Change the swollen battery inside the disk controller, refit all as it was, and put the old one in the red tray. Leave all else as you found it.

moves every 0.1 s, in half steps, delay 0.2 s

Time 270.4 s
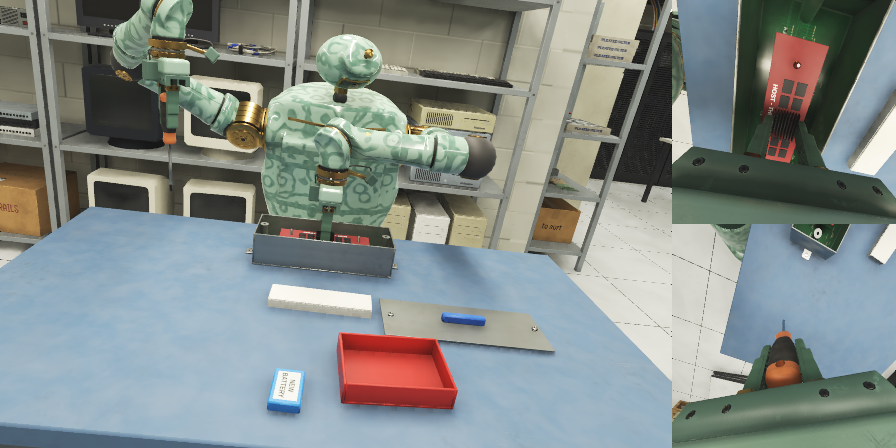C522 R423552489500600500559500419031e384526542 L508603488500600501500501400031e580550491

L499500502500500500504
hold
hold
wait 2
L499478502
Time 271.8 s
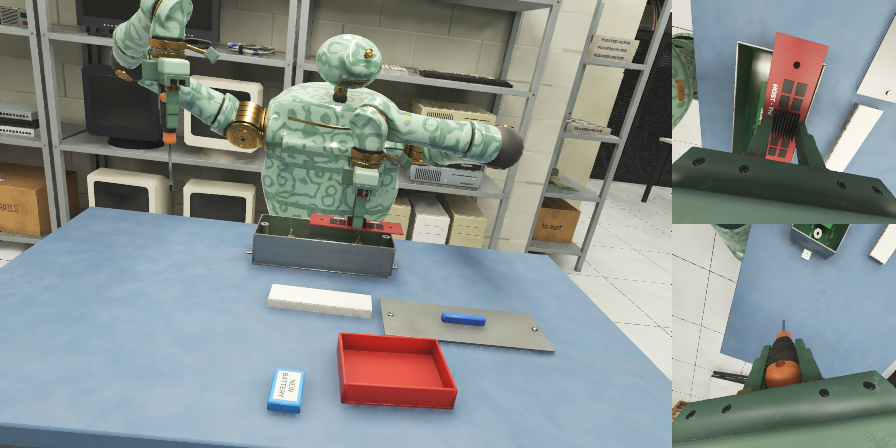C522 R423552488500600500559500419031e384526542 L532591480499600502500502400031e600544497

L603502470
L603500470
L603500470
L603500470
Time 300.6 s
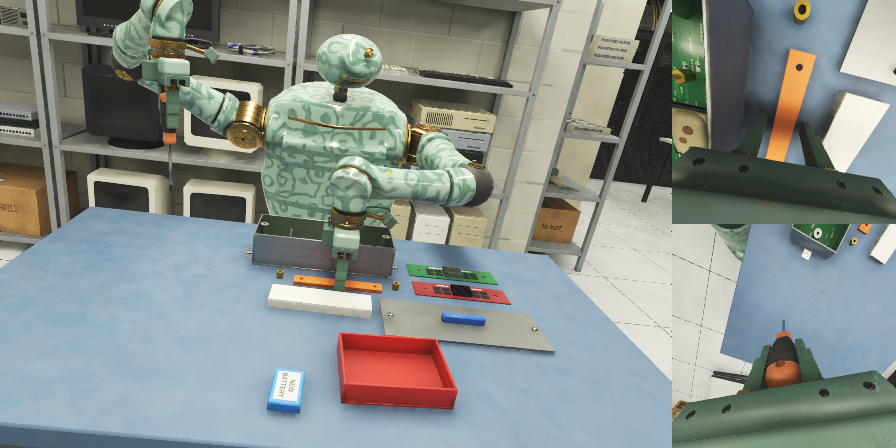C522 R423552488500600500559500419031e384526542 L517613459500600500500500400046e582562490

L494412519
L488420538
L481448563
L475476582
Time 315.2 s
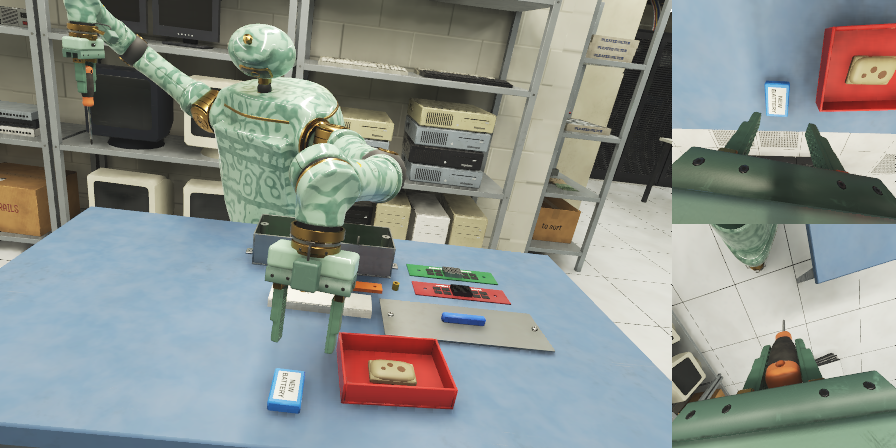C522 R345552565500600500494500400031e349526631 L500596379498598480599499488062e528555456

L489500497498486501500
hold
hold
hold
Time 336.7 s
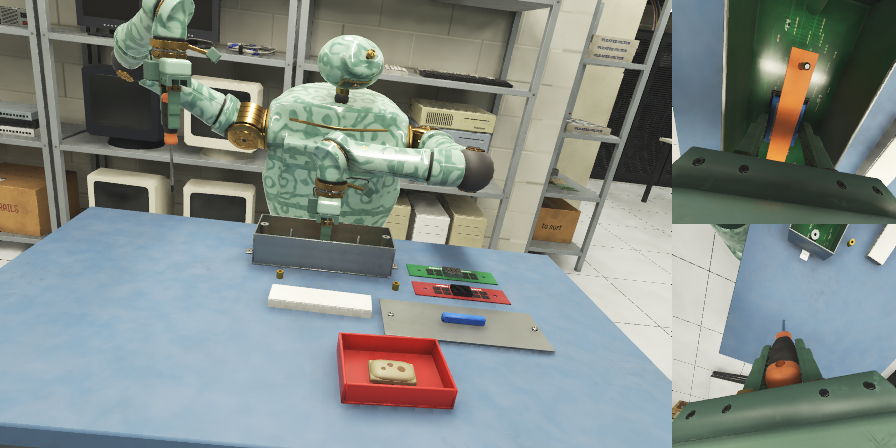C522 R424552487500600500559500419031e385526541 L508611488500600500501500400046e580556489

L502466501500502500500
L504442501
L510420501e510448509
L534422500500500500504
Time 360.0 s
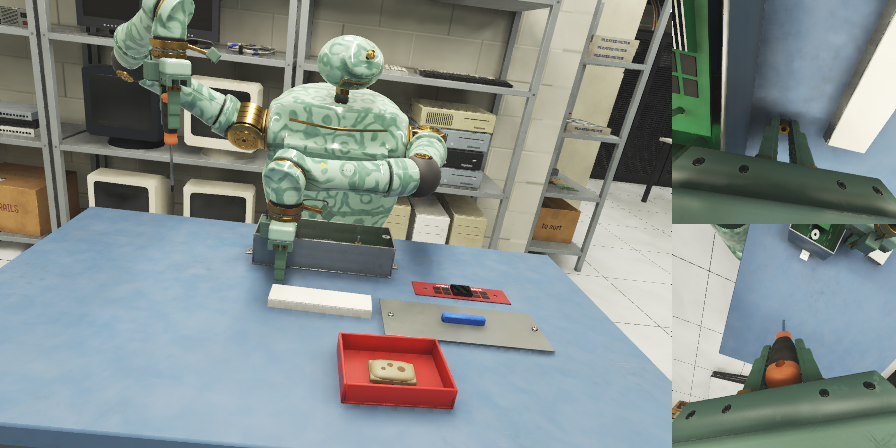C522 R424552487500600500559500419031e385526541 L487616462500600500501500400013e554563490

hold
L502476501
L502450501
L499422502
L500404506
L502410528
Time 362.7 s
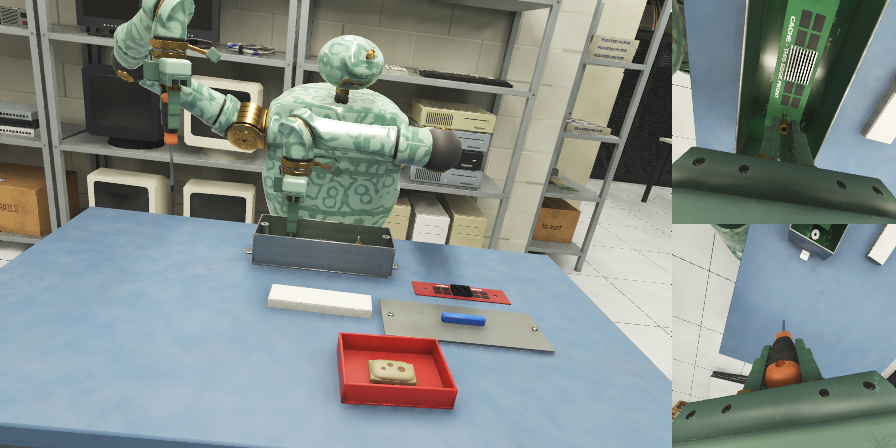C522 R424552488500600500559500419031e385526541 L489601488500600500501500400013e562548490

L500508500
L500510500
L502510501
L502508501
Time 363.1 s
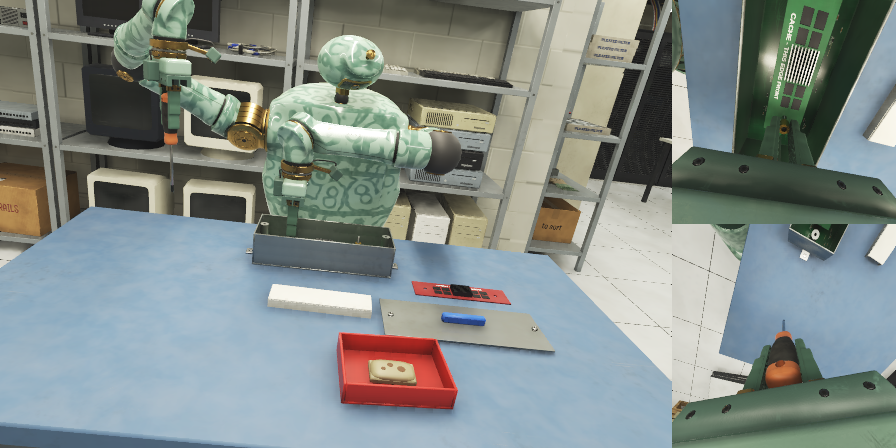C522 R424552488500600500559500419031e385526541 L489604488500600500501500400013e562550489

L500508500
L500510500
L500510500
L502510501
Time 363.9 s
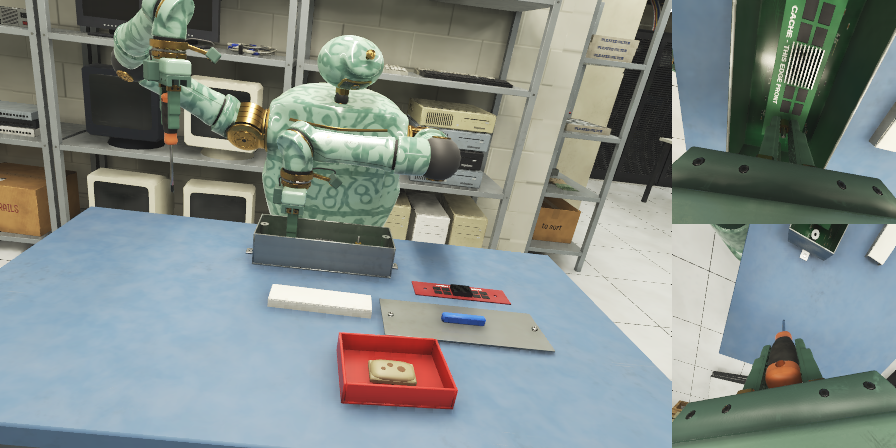C522 R424552488500600500559500419031e385526541 L489608488500600500501500400013e562552489

L502500501500500500519
hold
L499500502
hold
L499496502
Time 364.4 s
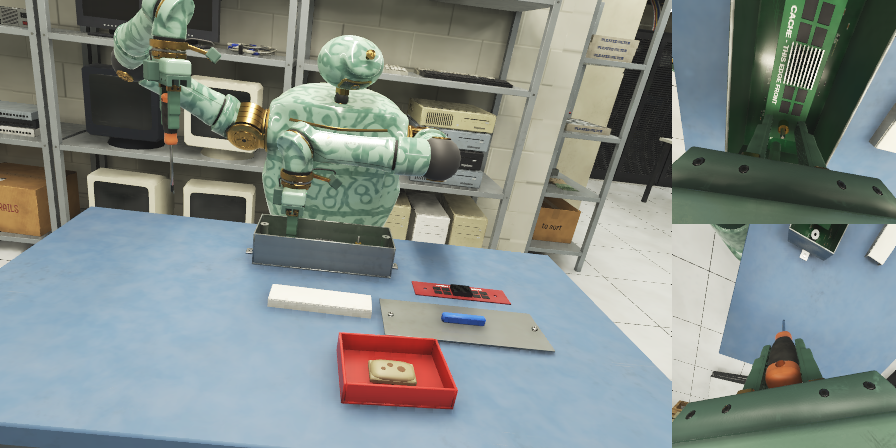C522 R424552487500600500559500419031e385526541 L489608488500600500501500400032e562552489

L501478502e499492502
L504456501500500500518
L513436498
L530426492
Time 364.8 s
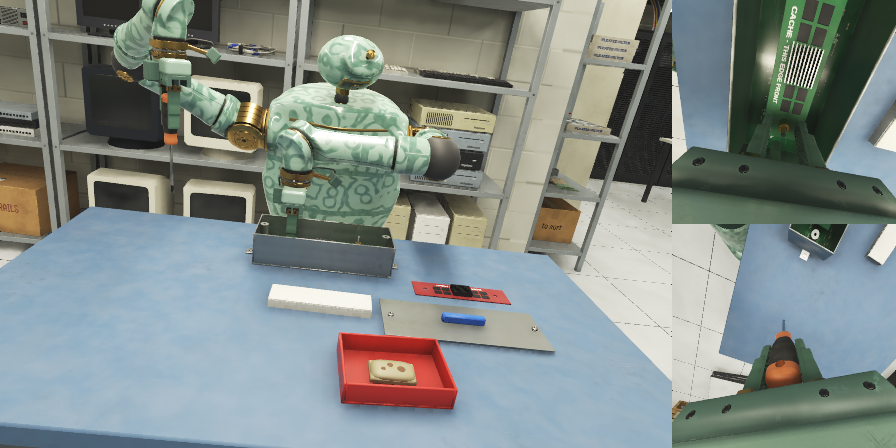C522 R424552487500600500559500419031e385526541 L489604488500600500501500400032e562550489

L558446486
L583476481
L594496478
L597504477e592518507
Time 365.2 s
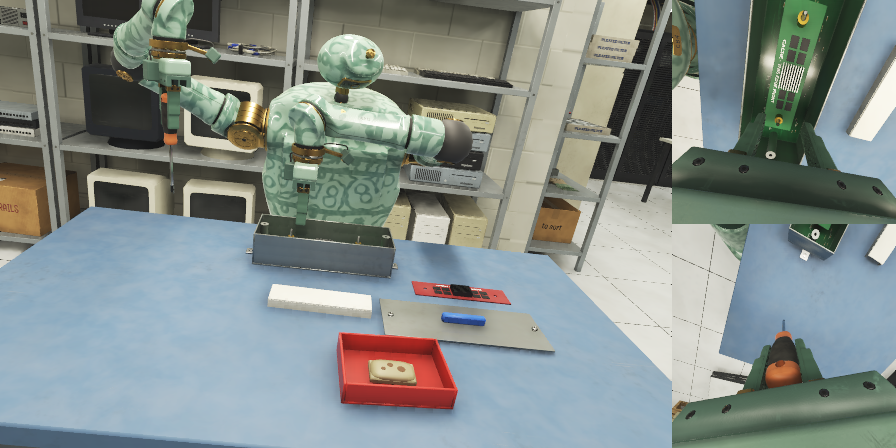C522 R424552488500600500559500419031e385526541 L499592486500600500501500400050e574542491

L596506479
L596506479
L596506479
L599506477
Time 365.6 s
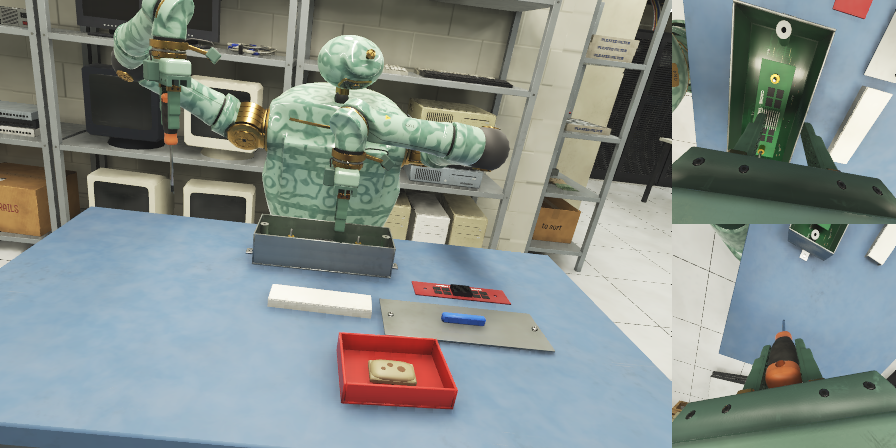C522 R424552487500600500559500419031e385526541 L523593480499600500501500400050e594546493

L599506477
L596508479
L597506477
L597504477
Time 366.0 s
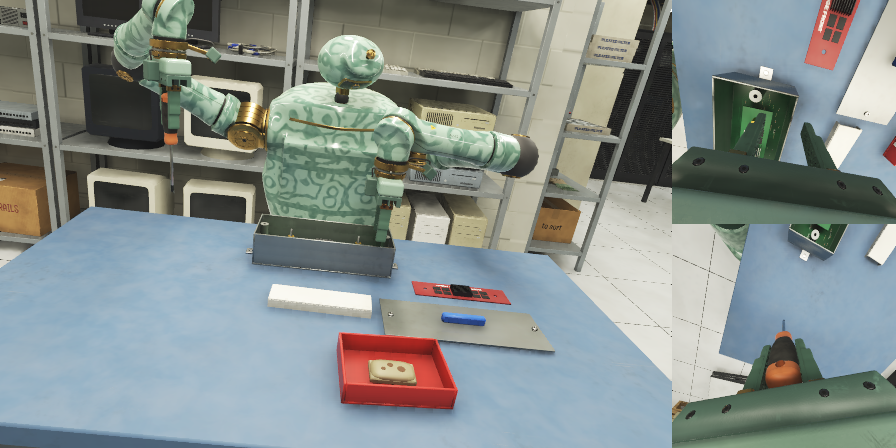C522 R424552487500600500559500419031e385526541 L544594475499600500501500400050e611549501

L596506479e558524543
L594506478498500499500e549524540
L592506478e544520540
L590506479
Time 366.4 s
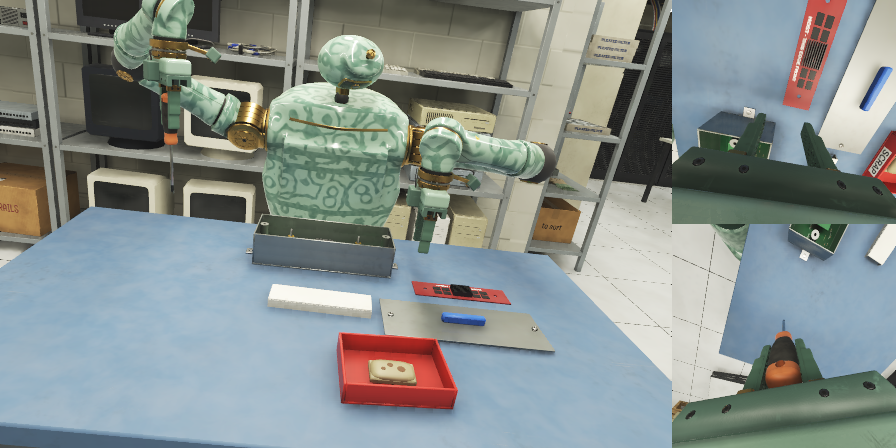C522 R424552487500600500559500419031e385526541 L563596470499600500501500400050e624554510

L570504483
L547502489
L522500496
L506498500
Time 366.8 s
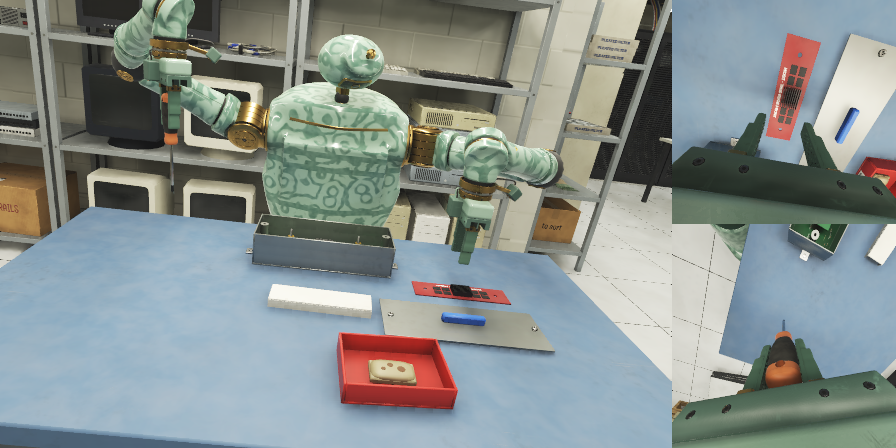C522 R424552487500600500559500419031e385526541 L581597466499600500501500400050e631557517

hold
hold
hold
hold
hold
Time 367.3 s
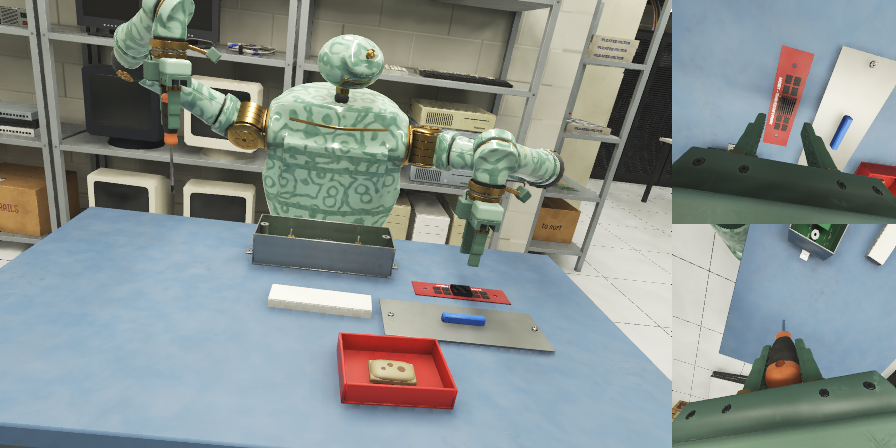C522 R424552487500600500559500419031e385526541 L582597465500600500501500400050e631557517

L498500501
hold
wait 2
L500514500
L501530498
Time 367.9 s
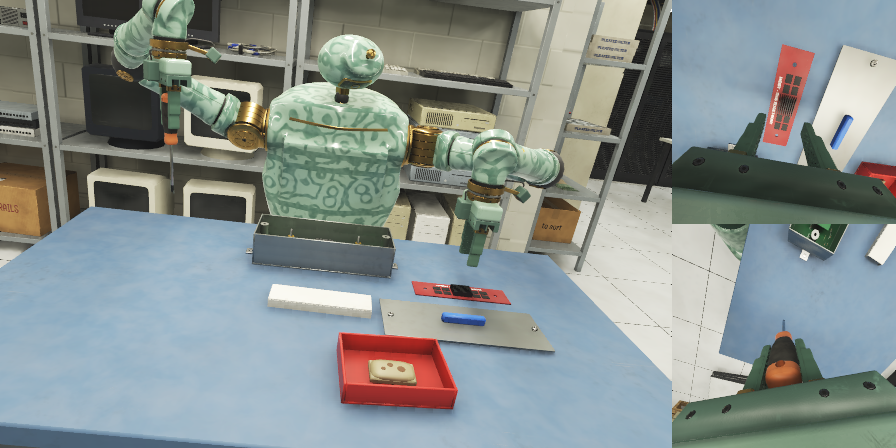C522 R424552487500600500559500419031e385526541 L582597465500600500501500400050e631557517

L501546498500502500500
L501556498
L501554498
L502544499
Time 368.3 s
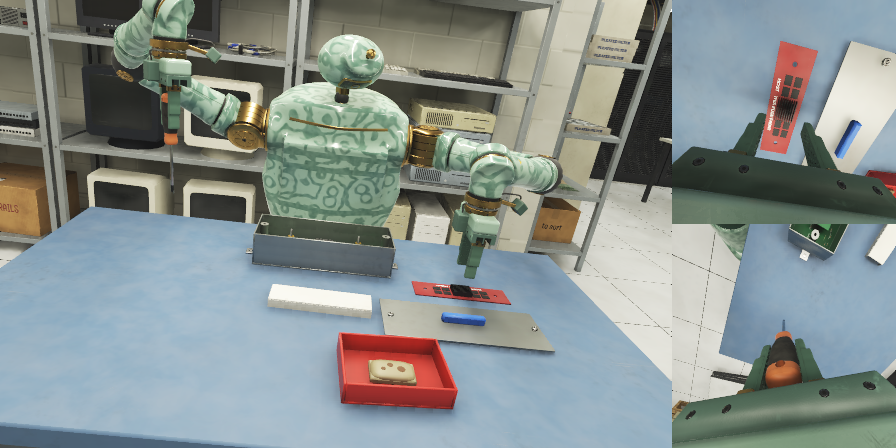C522 R424552487500600500559500419031e385526541 L582608465500600500500500400050e631562517

L502536501
L499528502
L499514502
hold
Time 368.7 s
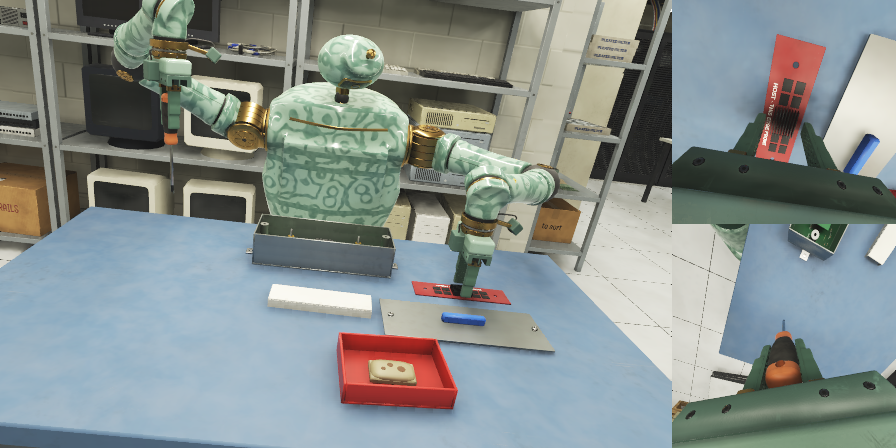C522 R424552487500600500559500419031e385526541 L582615465500600500500500400050e631567517

hold
L499500502500500500476
hold
L500498500
hold
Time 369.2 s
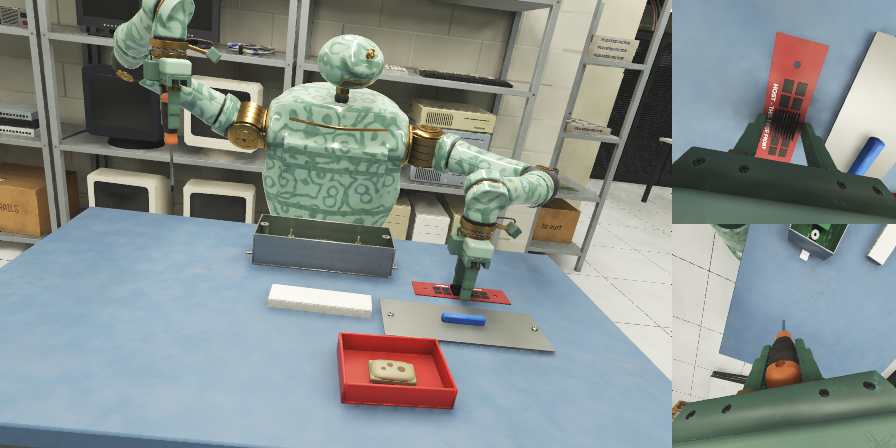C522 R424552487500600500559500419031e385526541 L582616465500600500500500400033e631567517

hold
L499498502500500500493
L499498502500500500504
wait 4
L500478500
L499454502
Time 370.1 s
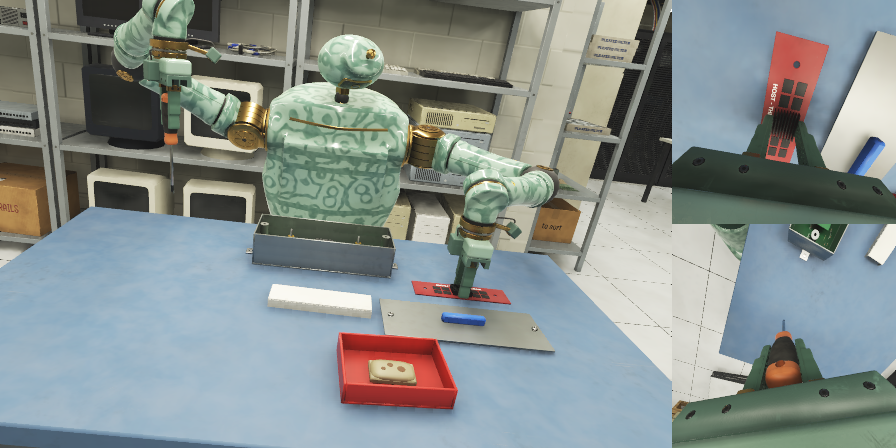C522 R424552487500600500559500419031e385526541 L582615465500600500500500400031e631567517

L499430502
L498412501
L482410505
L461422513
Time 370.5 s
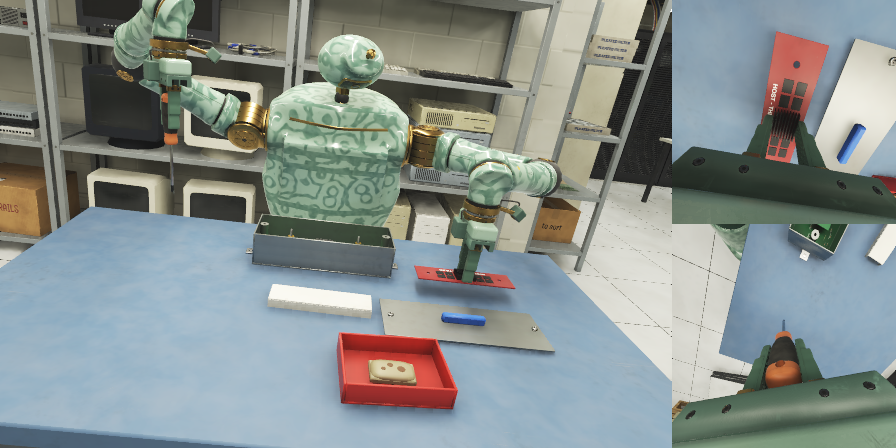C522 R424552487500600500559500419031e385526541 L581601465500600500500500400031e631560516

L435452522
L414482528
L405496530
L405500530
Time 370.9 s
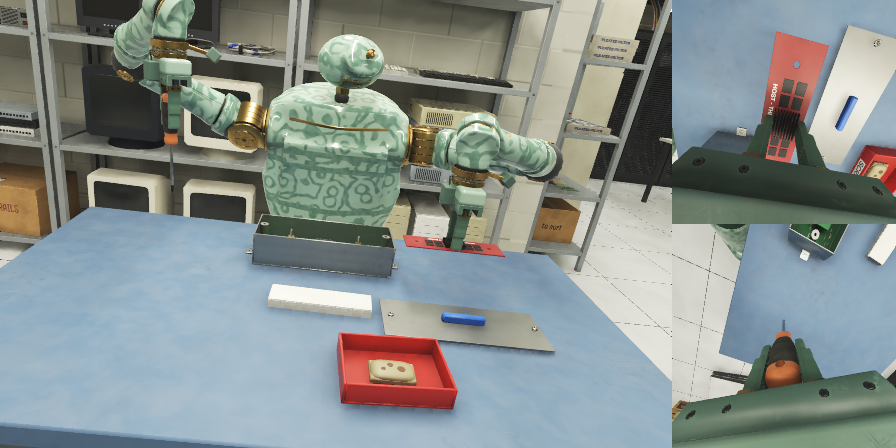C522 R424552488500600500559500419031e385526541 L568590469500600500500500400031e625551511

L405498530
L405498530
L403498531
L403500531e430488462
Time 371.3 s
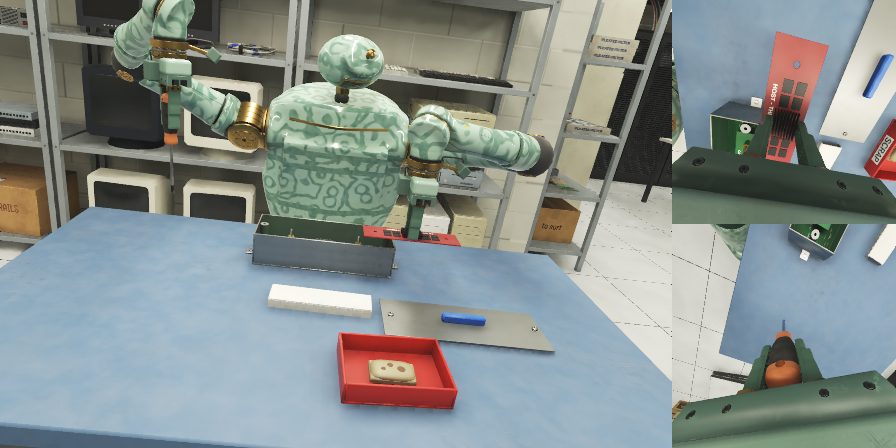C522 R424552487500600500559500419031e385526541 L547590475500600500500500400031e613547502

L403500529e423490464
L405498530e422492468
L405498530
L408502529500498500500
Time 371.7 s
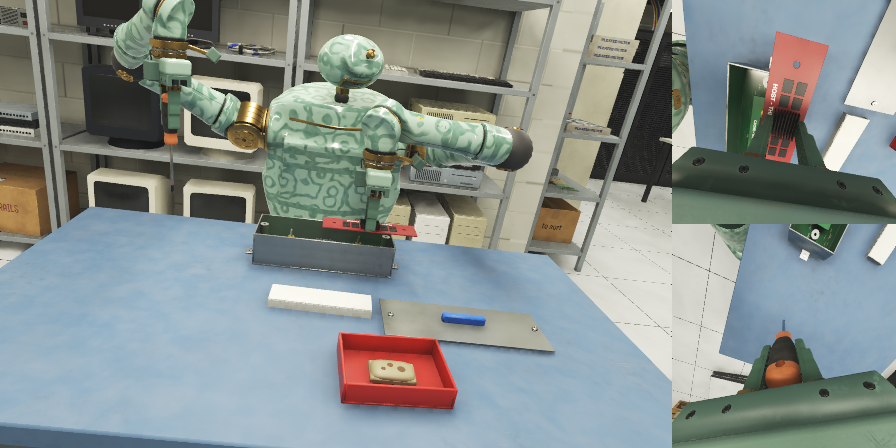C522 R424552487500600500559500419031e385526541 L525591482501600500500500400031e596544494

L424514525
L447530517499500502500
L472534508
L493526502
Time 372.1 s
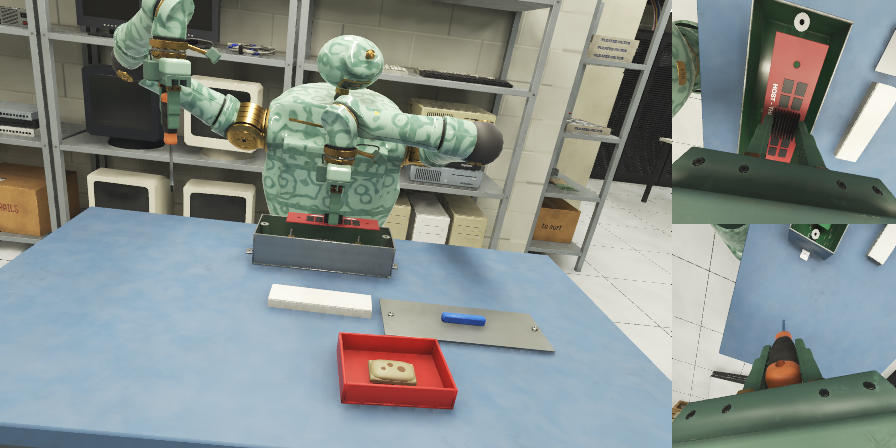C522 R424552488500600500559500419031e385526541 L509594487501600500501500400031e580543491

L499514502
hold
hold
hold
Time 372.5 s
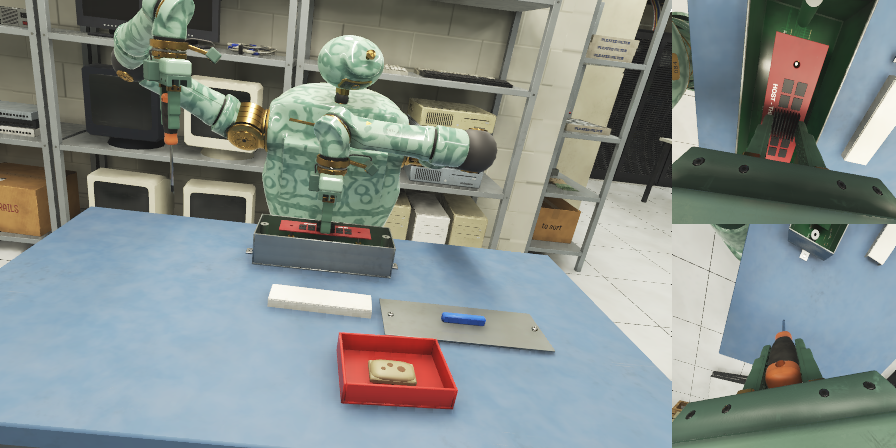C522 R424552487500600500559500419031e385526541 L508598488500600500500500400031e580546490

hold
L502498501
L502498499
hold
L502500501
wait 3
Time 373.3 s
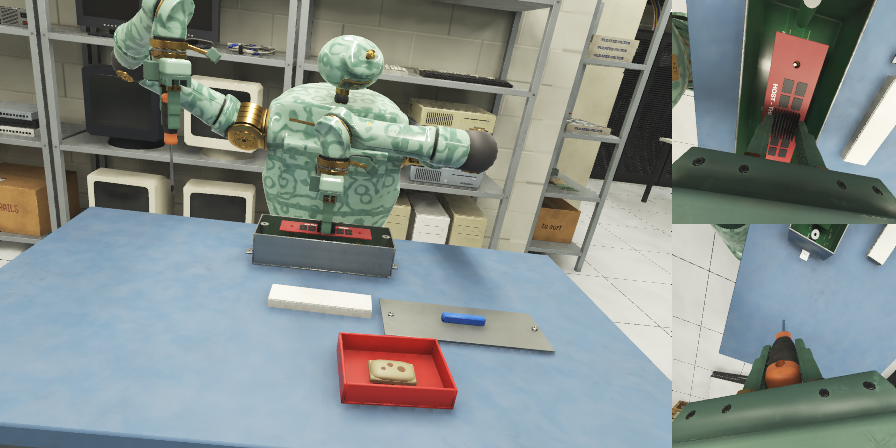C522 R424552487500600500559500419031e385526541 L508598487500600500500500400031e580546490

hold
L501502502
L501504502
L499506502
L499508502
L499508502
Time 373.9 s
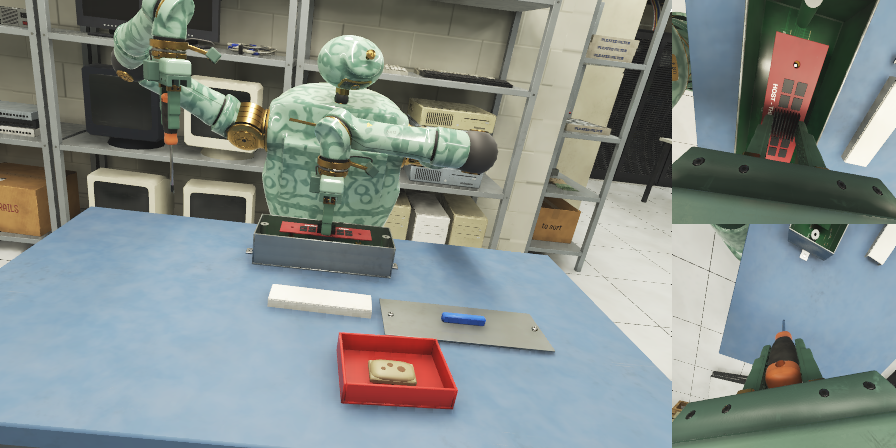C522 R424552487500600500559500419031e385526541 L508599487500600500500500400031e580547490

L502508501
L502508501
L500508500
L500508500
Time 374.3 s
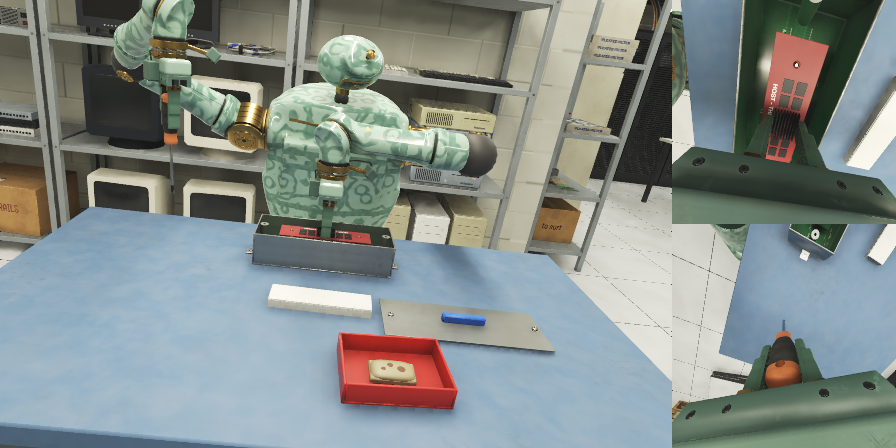C522 R424552487500600500559500419031e385526541 L508602487500600500500500400031e580549490

L501508502
L501506502
hold
L500500500
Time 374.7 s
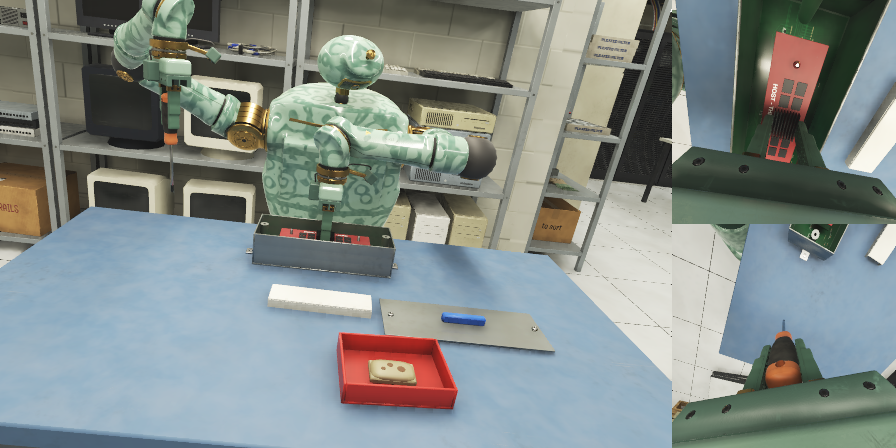C522 R424552487500600500559500419031e385526541 L508603487500600500500500400031e580550489

hold
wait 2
L501500502500500500519
hold
hold
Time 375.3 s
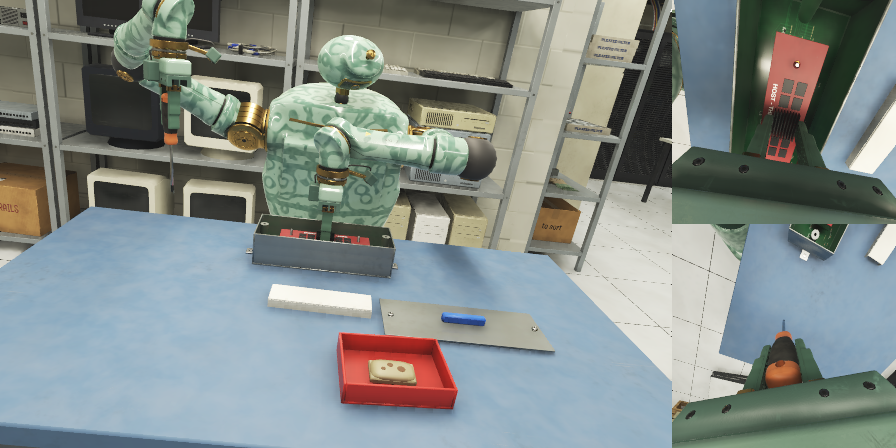C522 R424552487500600500559500419031e385526541 L508603488500600500500500400050e580550489

L500498500
L500488500
L501466498
L501452482500500500522
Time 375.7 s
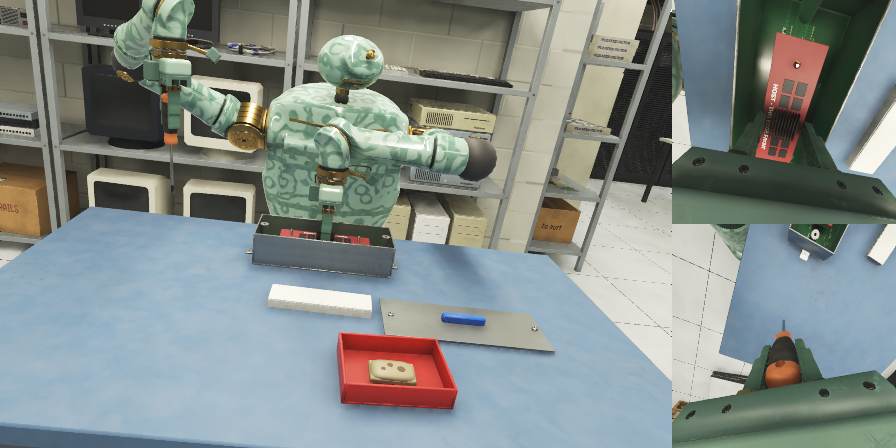C522 R424552487500600500559500419031e385526541 L508603487500600500500500400050e580549490

L502448451
L504462424500502500500e494498500
L505488407
L507508400500502500500
